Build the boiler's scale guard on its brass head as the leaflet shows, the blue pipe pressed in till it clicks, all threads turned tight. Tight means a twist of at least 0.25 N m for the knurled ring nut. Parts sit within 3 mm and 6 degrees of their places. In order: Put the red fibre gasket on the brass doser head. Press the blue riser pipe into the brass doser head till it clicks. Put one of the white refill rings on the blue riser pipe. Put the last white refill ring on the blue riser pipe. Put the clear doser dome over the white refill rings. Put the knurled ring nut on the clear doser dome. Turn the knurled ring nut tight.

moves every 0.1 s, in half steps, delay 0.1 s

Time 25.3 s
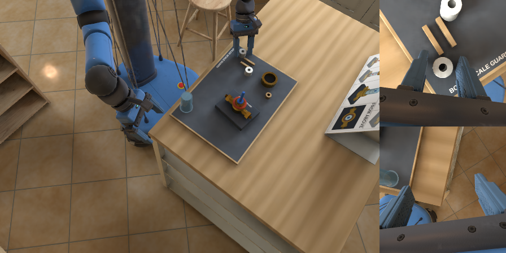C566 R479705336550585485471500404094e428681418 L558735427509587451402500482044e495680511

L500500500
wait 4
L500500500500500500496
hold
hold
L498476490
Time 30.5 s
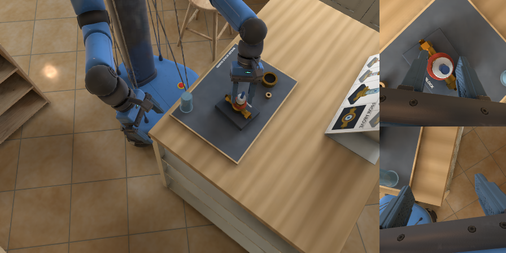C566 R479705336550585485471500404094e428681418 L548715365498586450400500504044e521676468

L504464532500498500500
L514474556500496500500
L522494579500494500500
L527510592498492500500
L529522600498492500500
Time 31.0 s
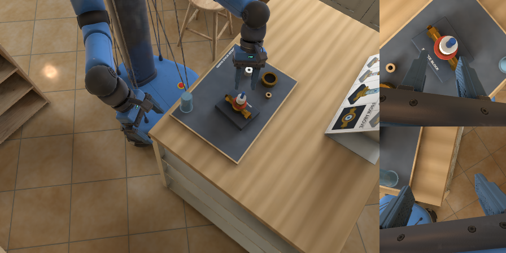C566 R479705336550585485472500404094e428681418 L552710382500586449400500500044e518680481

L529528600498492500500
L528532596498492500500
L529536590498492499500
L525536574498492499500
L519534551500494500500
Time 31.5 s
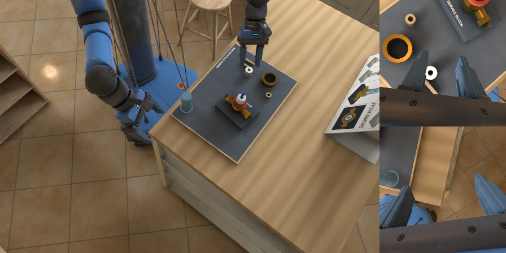C566 R479705336550585485472500404094e428681418 L560718405503585447400500493044e508682499

L511526528
L505512511
hold
hold
hold
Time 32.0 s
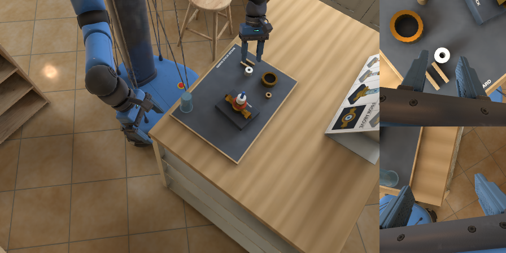C566 R479705336550585485471500404094e428681418 L562722411504585447400499491044e506682501

L498520492
L498540482
L501548479
L501544481
L500532485
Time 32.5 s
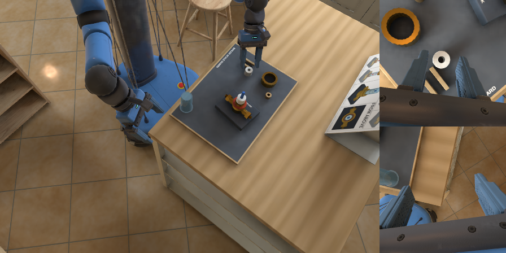C566 R479705336550585485471500404094e428681418 L562730407504585448400499491044e508682499

L500520492
L500510498
hold
hold
L500498500500500500480
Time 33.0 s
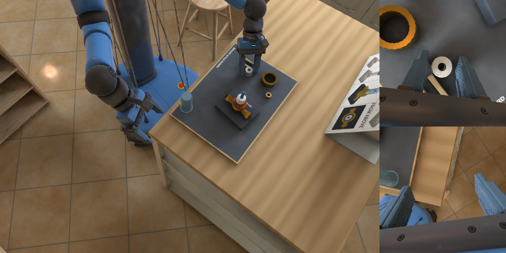C566 R479705336550585485471500404094e428681418 L562735406504585447400499491044e508682498

hold
hold
hold
L500500500
hold
hold
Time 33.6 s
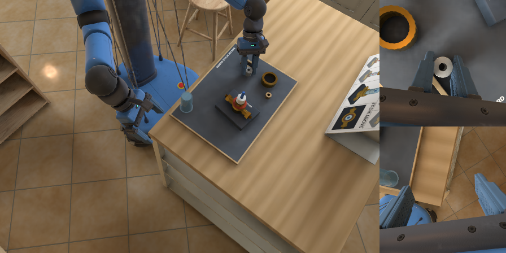C566 R479705336550585485471500404094e428681418 L562734406504585447400499491028e508682498

L500500500500500500495
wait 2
L499478494
L496454484500502500500
L487436466500504500500
L479428450500506500500
L477428440500508500500
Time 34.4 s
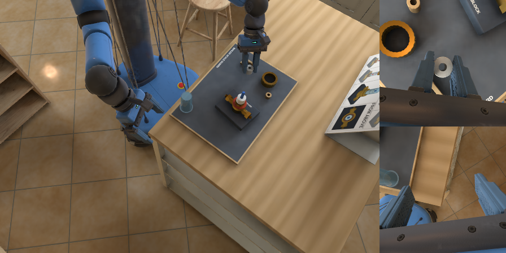C566 R479705337550585485471500404094e428681418 L560724400503585447400500493028e511682494

L475428434500508500500
L475430432500508500500
L475434432498508500500
L475438432498508500500
L475444434500506500500
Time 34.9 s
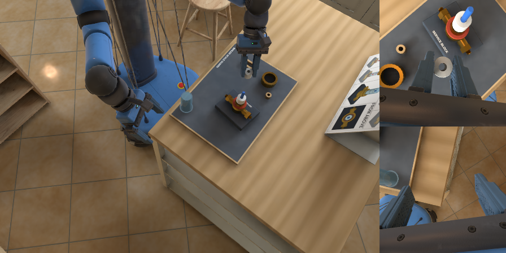C566 R479705336550585485471500404094e428681418 L553705382500585447400500500028e519680479

L478462446500506500500
L484480461
L493492481
L499496496
hold
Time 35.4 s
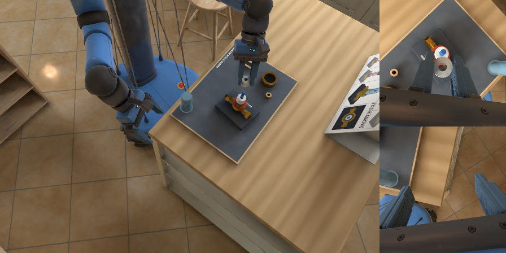C566 R479705336550585485471500404094e428681418 L549698371498585447400500504028e521677471

hold
L500500500
hold
L500502492
L499502480
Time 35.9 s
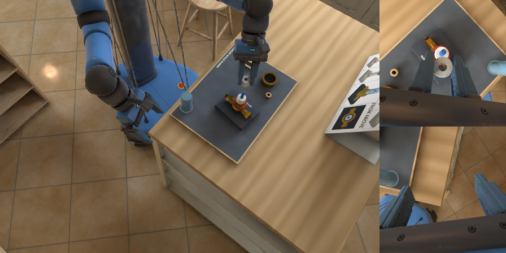C566 R479705336550585485471500404094e428681418 L549698370498585447400500504028e521677470

L497502472
L497502472
L497508480
L498518492
L500526498
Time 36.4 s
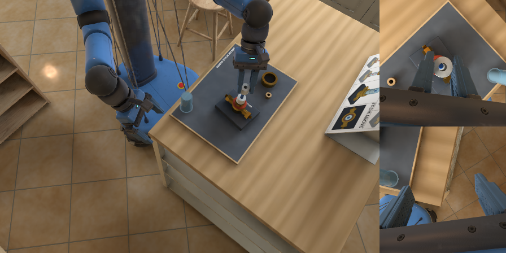C566 R479705336550585485471500404094e428681418 L548701365498585447400500504028e521676466

L500534502
L500536502
L500532500
L500522500
hold
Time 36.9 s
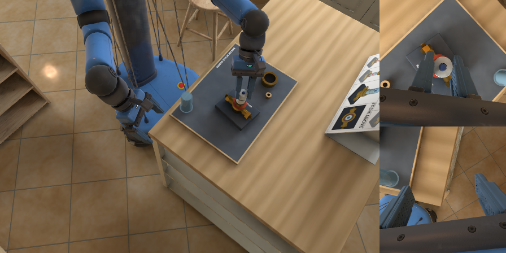C566 R479705336550585485471500404094e428681418 L548709365498585447400500504028e521677468

hold
L500500500500500500516
hold
hold
hold
hold
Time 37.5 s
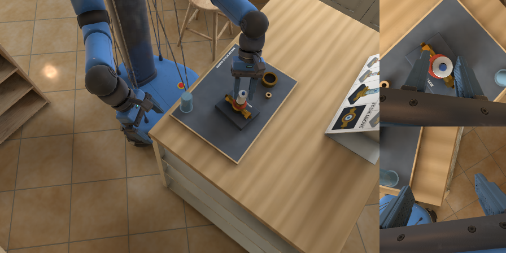C566 R479705336550585485471500404094e428681418 L548709365498585447400500504044e521677468

hold
L499494502
L500478510
L496462517500502500500
L476454520500510500500
L452460520498518500507
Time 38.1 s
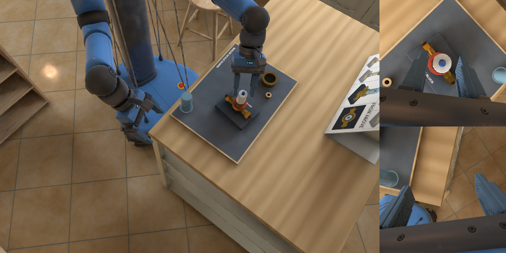C566 R479705336550585485471500404094e428681418 L546702368496585447400500507044e520677470

L422480519498524500500
L403502518498528500513
L397518516498528500500
L397526516499528502500
L400534513499528502500
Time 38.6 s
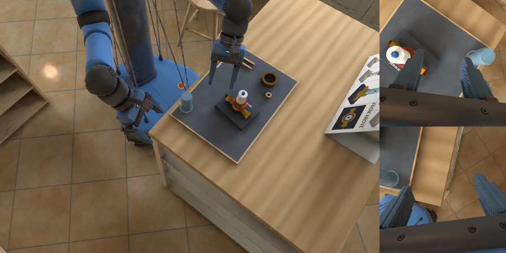C566 R479705336550585485471500404094e428681418 L524702372484584448404500529057e514680477

L411536508498526500500
L433534504498522500500
L455526501499516502500
L477514500
hold
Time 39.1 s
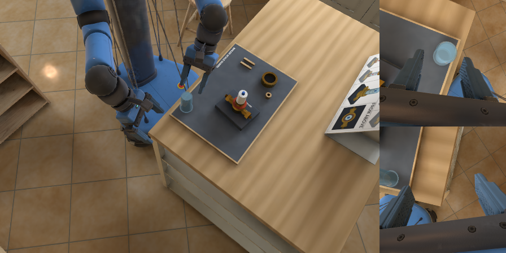C566 R479705336550585485471500404094e428681418 L505711374473583451412500547057e511680480

hold
L496518493
L490538484
L487544481
L489540480
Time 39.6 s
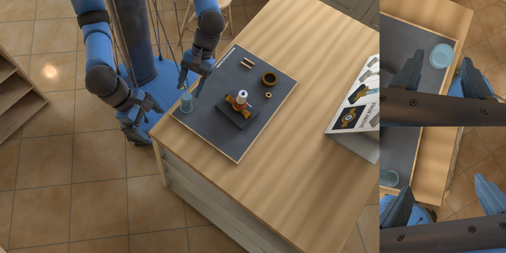C566 R479705337550585485471500404094e428681418 L503716371473583451412499547057e511680478

L492530485
L496518491
L497508497
hold
hold
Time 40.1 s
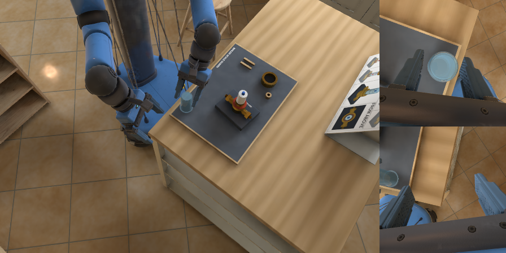C566 R479705336550585485471500404094e428681418 L501722368473583451412499547057e511680477

L500498500500500500480
hold
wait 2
L500500502
hold
hold
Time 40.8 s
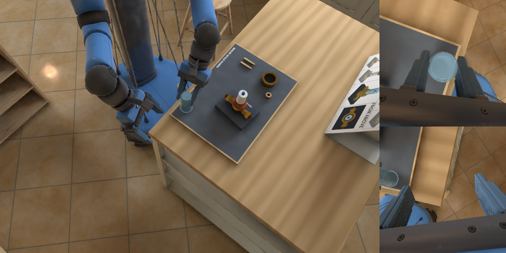C566 R479705336550585485471500404094e428681418 L502722368473583451412499547040e511680477

hold
L500500500500500500495
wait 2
L504478501
L511452501500496500500
L532434504500492500500
L551428508500488500500
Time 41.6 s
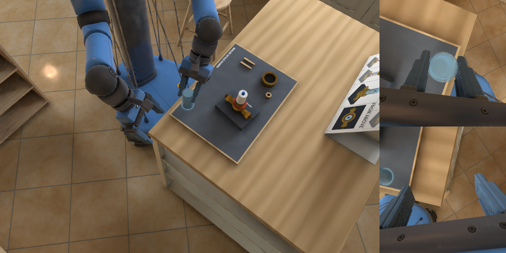C566 R479705336550585485471500404094e428681418 L505713369475583450410500544040e512680476

L566430510500486500500
L575436510500486500500
L579442511500486500500
L583444510502486500500
L585448512502486500500
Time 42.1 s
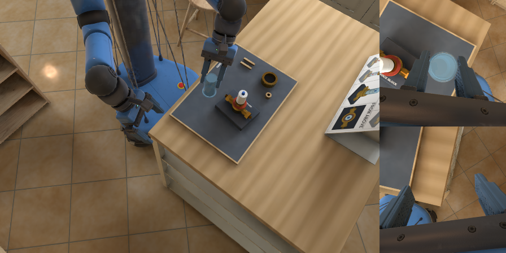C566 R479705336550585485471500404094e428681418 L528694372482583447405499531040e516679474

L586452513500488498500
L584456514500488498500
L580464513500488500500
L566478508500490500500
L545494507500492500500
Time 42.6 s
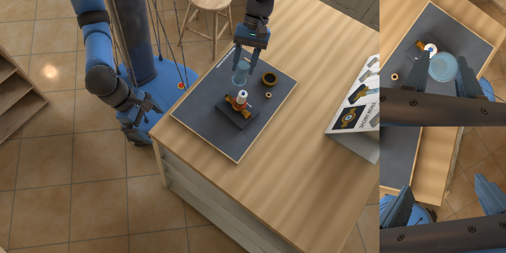C566 R479705336550585485471500404094e428681418 L549686375488583445402499521040e523676469

L521498503
L506498500
hold
hold
hold
hold
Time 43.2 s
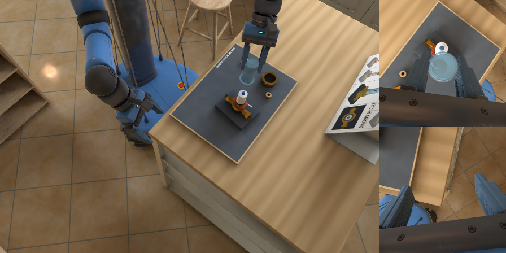C566 R479705336550585485471500404094e428681418 L550685376489583445402500520040e524676469

L495502479
L489504457
L488504452
L489504457
L494512475
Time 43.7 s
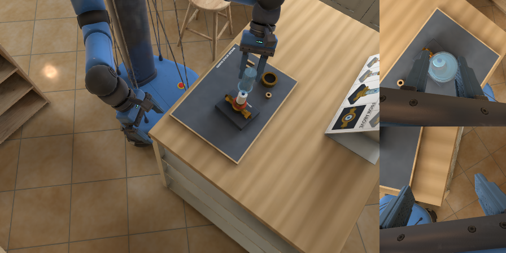C566 R479705336550585485471500404094e428681418 L548687366488583445402499520040e525674463

L499522494
L500530502
L500538502
L499546502
L498550500
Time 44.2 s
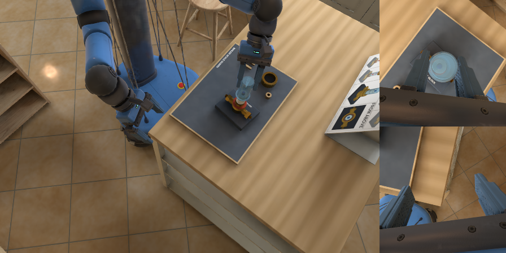C566 R479705337550585485471500404094e428681418 L548696365488583445402499520040e524675466

L500546500
L500538500
L500528500
L500520502
L500510502
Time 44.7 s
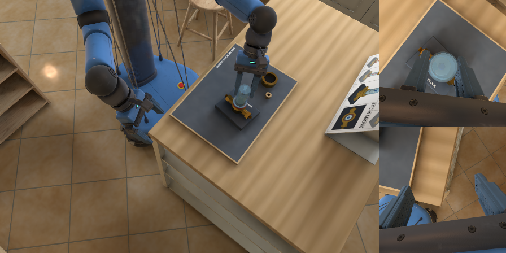C566 R479705336550585485471500404094e428681418 L548706365488583445402499520040e523676468

hold
hold
L498500500500500500518
hold
hold
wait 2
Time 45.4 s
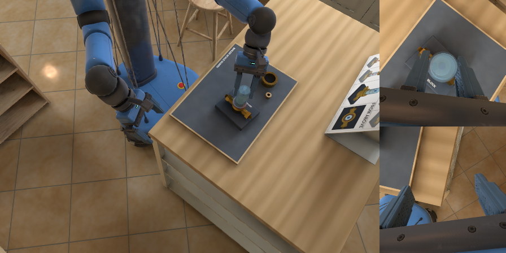C566 R479705336550585485471500404094e428681418 L548706365488583445402499520051e522676468

hold
hold
hold
L501488506
L503472514
L511462526500496500500
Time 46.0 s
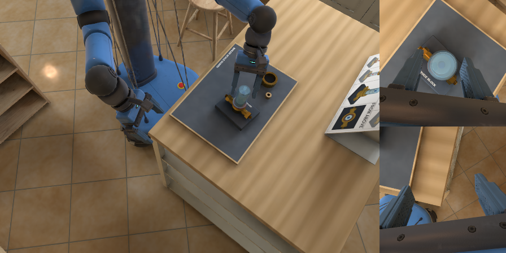C566 R479705336550585485471500404094e428681418 L548703366488583445402500520058e522676469

L522462540502492500500
L538478552502486500505
L551504563500482500500
L561526569500480500511
L564538566500480500500
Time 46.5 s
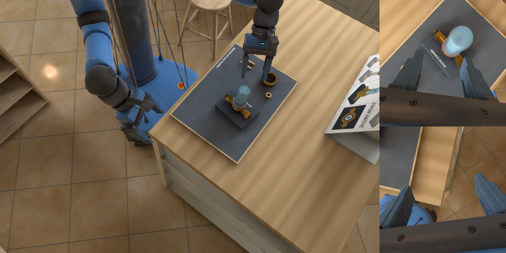C566 R479705336550585485472500404094e428681418 L561702383497583444400499504064e521679478

L561546563500480500515
L561552561500480500500
L557554556500480500500
L554556550501480498500
L545552540501484498500
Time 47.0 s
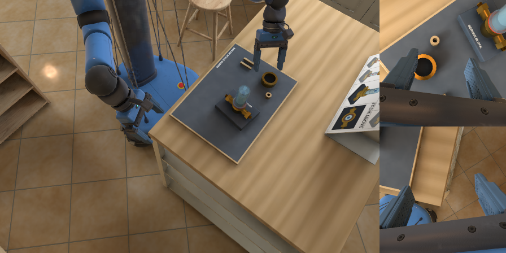C566 R479705336550585485471500404094e428681418 L576715397507583444401499487073e518681488

L531540525500488500500
L518528514500492500500
L507512504
hold
hold
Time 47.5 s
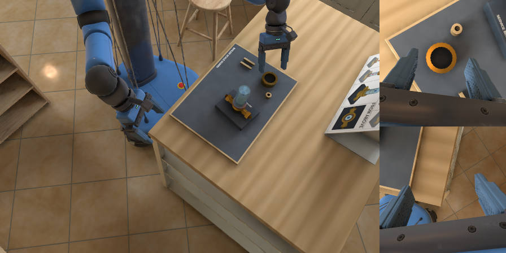C566 R479705336550585485471500404094e428681418 L580722401510583445402500481073e518681489

hold
hold
L500520494
L503540487
L502546485
L501540487
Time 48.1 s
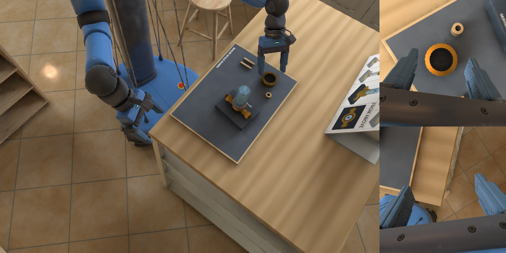C566 R479705336550585485471500404094e428681418 L581727399510583445402500481073e519681488

L502530491
L500520494
L499510496
L500502500
hold
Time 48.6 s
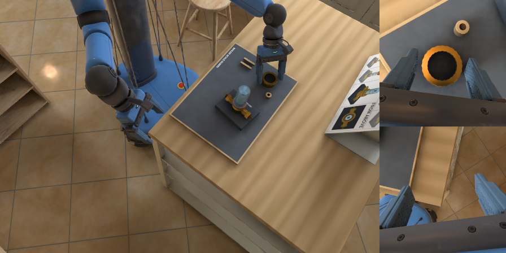C566 R479705336550585485471500404094e428681418 L581734397510583445402500481073e519681487

L500498500500500500479
hold
hold
hold
hold
hold
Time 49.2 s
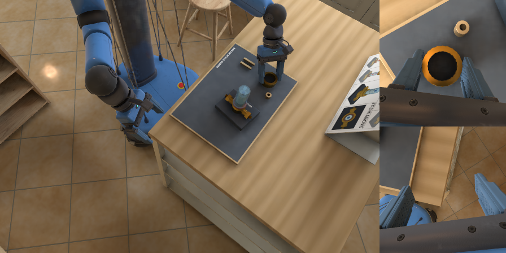C566 R479705336550585485471500404094e428681418 L581733397510583445402500481058e519681487

hold
L500500500500500500493
hold
L500500500500500500504
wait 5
L498474499
L495444495500504500500
L486422487500508500500
L475410475500508500500
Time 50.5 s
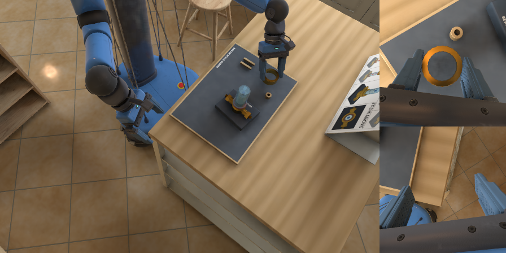C566 R479705336550585485471500404094e428681418 L579723396509583445401500484058e520681486

L464408464500510500500
L454414456500512500500
L448422449500510500500
L443428444500510500500
L439434439498512500500
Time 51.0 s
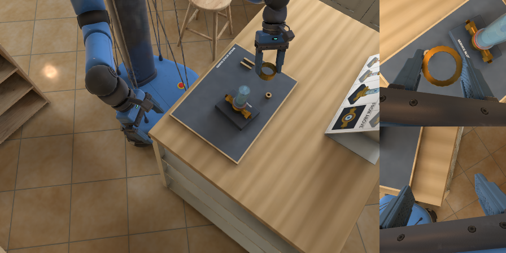C566 R479705336550585485471500404094e428681418 L567700383504583445400500493058e522679478

L437442437499512502500
L434456436500510502500
L435472438500510500500
L451496453500508500500
L470514470500506500500
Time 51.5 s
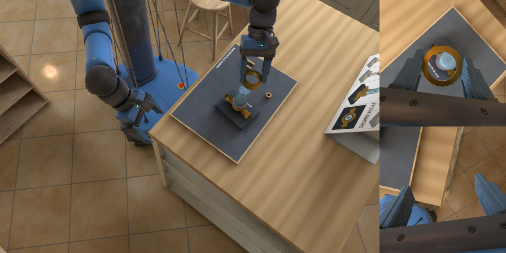C566 R479705336550585485471500404094e428681418 L550691367498583445400500503058e523676466

L487514489
hold
L500500502
hold
L500500500
